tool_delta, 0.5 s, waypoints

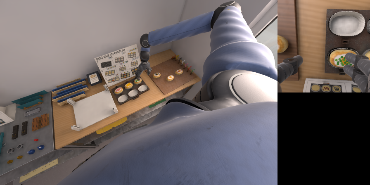R 47 771 632, 0 100 0, -87 0 -49, 94, tips 0 -59 177, 15 58 178, -15 58 178. Base. Head -31 60. Camera 858, 0 87 49, 100 0 0

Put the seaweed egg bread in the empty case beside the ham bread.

R522363497500501512501t500500500i500501500m500501500 B500500500
